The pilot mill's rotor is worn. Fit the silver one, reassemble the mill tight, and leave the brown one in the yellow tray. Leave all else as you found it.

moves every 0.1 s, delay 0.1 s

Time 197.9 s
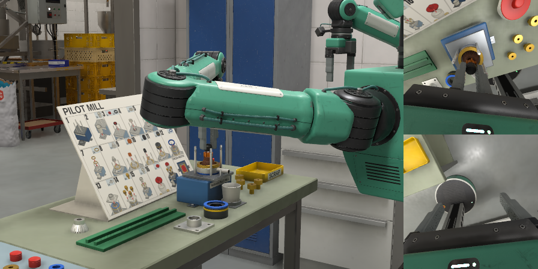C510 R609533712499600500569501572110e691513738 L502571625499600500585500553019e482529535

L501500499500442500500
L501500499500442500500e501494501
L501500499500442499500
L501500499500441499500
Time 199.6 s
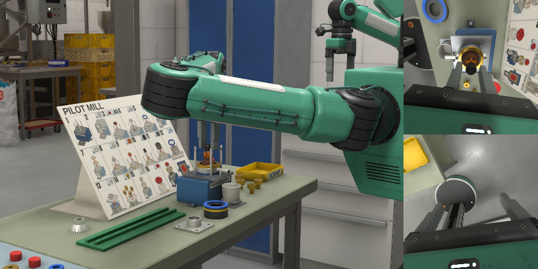C510 R609533712499600500569501572110e691513738 L502571625500600500436500577032e483525534

L501499499500559500500
L501499499500559500500e499503503
L501499499501559500500
L501499499501559500500
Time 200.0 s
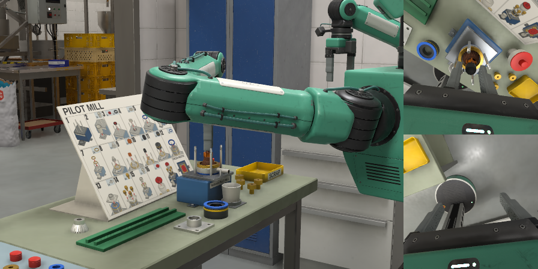C510 R609533712499600500569501572110e691513738 L502571625500600500520500598032e482526535

L500500499500559500500
L500499500500559500500e499502503
L501499499500558500500
L501499499500558501500
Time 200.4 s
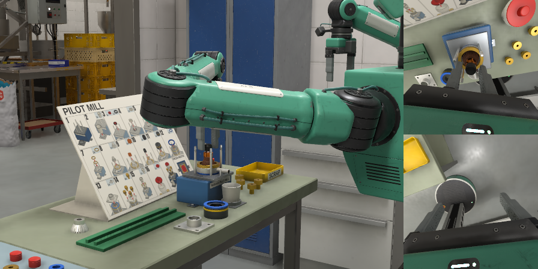C510 R608533712499600500569501572110e691513738 L502571625500600500589500546032e482529535

L501500499500559501500
L501499499500559500500e499503502
L501499499500559500500
L501499499501559500500
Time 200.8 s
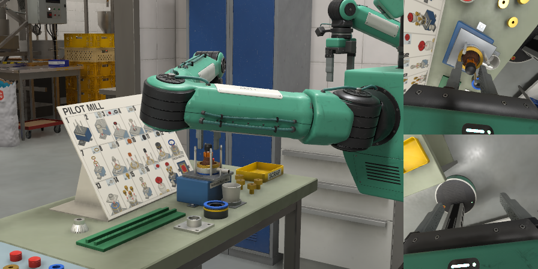C510 R609533712499600500569501572110e691513738 L502571625500600500592500460032e482531535

L501500499501559500500e500503502
L500499500500559500500
L500499500500558501500
L501499499501558500500
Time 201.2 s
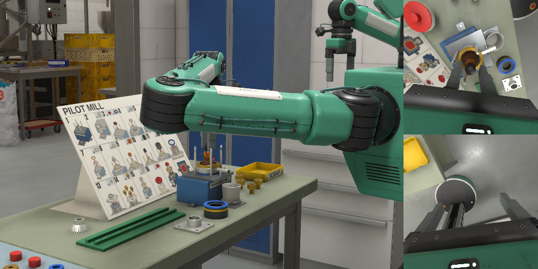C510 R609533712499600500569501572110e691513738 L502571625500600500527500404032e481532536

L501499499500559500500e499503501
L500499499500555500500
L501500499500534500500
L501500499500512500500
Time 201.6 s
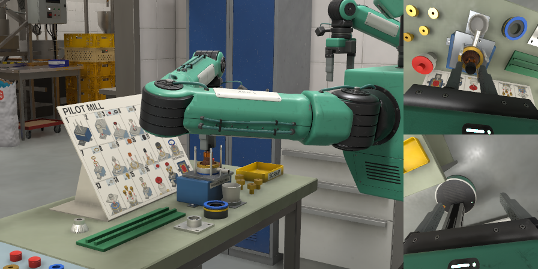C510 R609533712499600500569501572110e691513738 L502571625500600500444500417032e481534536

hold
hold
L501499499500476500468
L501499499500452500500e501494501
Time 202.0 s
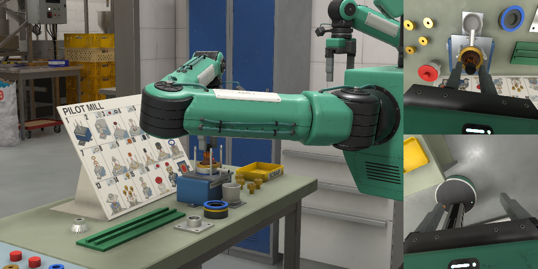C510 R609533712499600500569501572110e691513738 L502571625500600500436500424032e481534536

L501499500500444500500
L501499499500443500500
L501499499500443500500
L501499499500444500500e501494500
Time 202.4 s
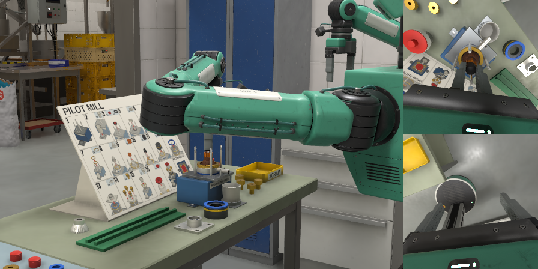C510 R609533712499600500569501572110e691513738 L502571625500600500508500400019e481533536

L501499499500444500500
L501499499499443500500
L501498499499443500500
L501498499500443500500e501493501
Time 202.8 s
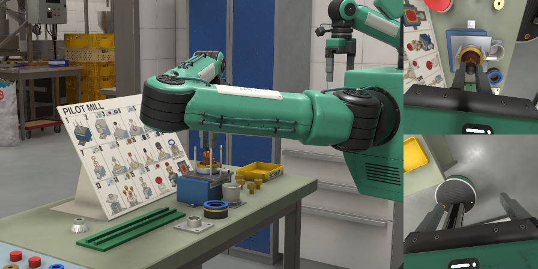C510 R609533712499600500569501572110e691513738 L502571625500600500580500440019e482531535

L501498499500443500500
L501497499500443500500
L501497499500443499500
L501497499500443499500e501493501
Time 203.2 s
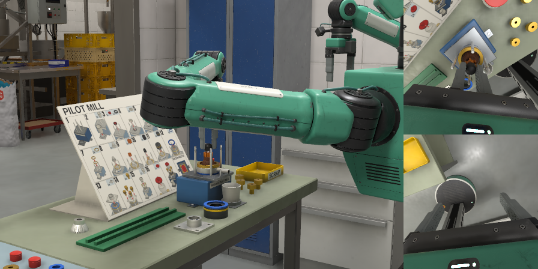C510 R609533712499600500569501572110e691513738 L502571625499600500598501522019e482529535

L501496499500443500500
L501496499500444500500
L501495499500444499500
L501495499500443499500e501493500
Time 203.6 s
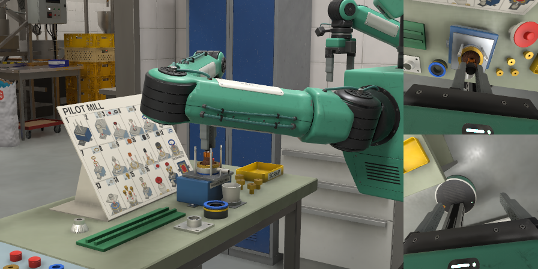C510 R608533712499600500569501572110e691513738 L502571625499600500547500588019e482527535

L501499499500443500500e501493499
L501500500500447500500
L500500499500467500500
L500499499
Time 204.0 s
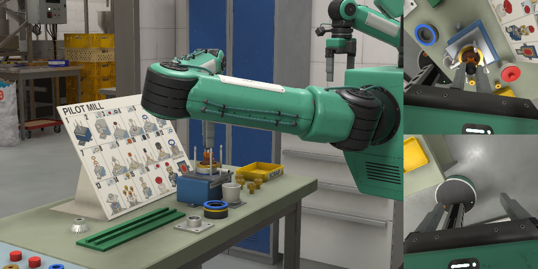C510 R609533712499600500569501572110e691513738 L502570625500600500466500594019e483525534

L501499499500498500500
hold
hold
L500485499500508500500
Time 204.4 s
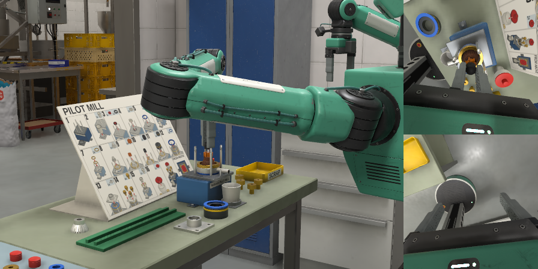C510 R609533712499600500569501572110e691513738 L502570625500600500456500590019e483525534

L497472496500517500500
L490476488500532500500
L482489481500546500500e504504482
L479501478500552500500e504510478
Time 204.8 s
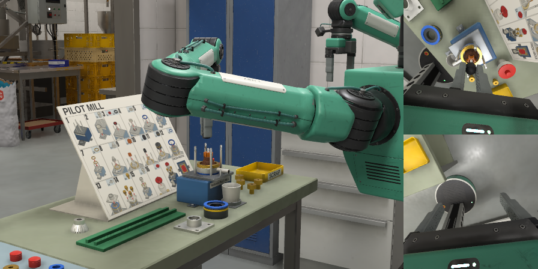C510 R609533713499600500569501572110e691513738 L500562623500600500482500598019e483524532

L480508479500553501500e504512480
L482513481500554501500e504513481
L484514482500554501500e504514484
L486515484500553500500e504512484
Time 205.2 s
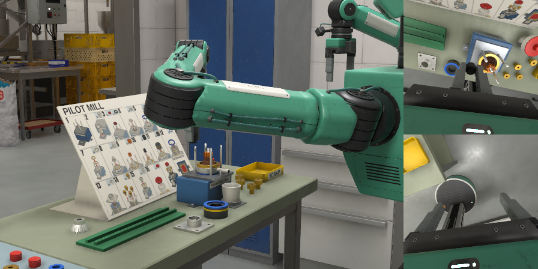C510 R608533712499600500569501572110e691513738 L491565614500600500558500582019e485528523

L486517485500553500500e504512486
L488521486500554501500e504512488
L490525488500554501500e504511489
L492530491500554500500e504509489
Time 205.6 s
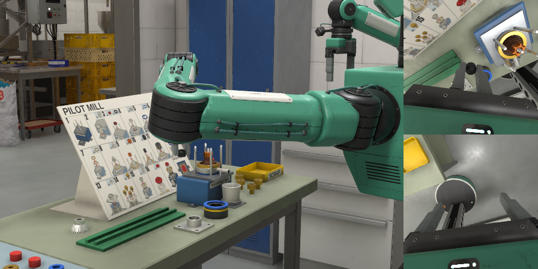C510 R608533712499600500569501572110e691512738 L485573608500600500599500515019e488534516

L495536493500551500500
L498541496500536500500
L500543498501520500500
L501537499501508501500
